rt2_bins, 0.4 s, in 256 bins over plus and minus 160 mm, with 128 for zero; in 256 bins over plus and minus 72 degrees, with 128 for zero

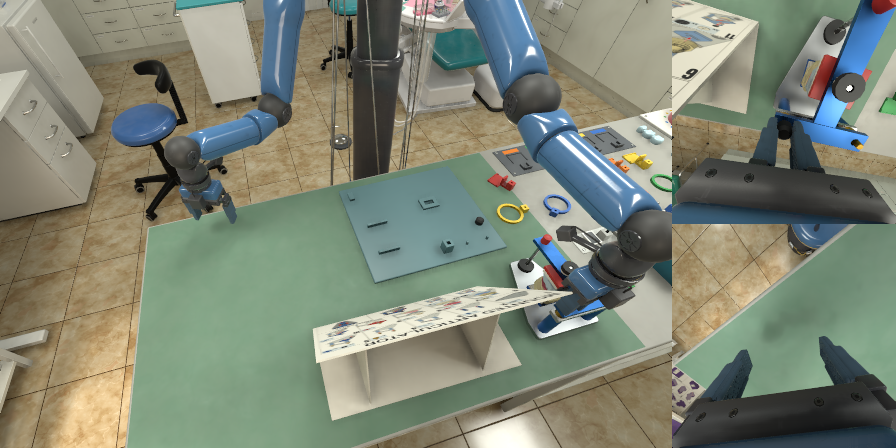R 491 -398 66, 0 0 -100, 0 100 0, 94. L 679 444 140, 1 0 -100, -45 89 0, 21. Base. Camera 1016 54 761, -61 -13 -79, -15 99 -4

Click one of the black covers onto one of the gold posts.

0 128 128 128 128 128 128 0 128 128 131 128 128 128 223 128 128 128
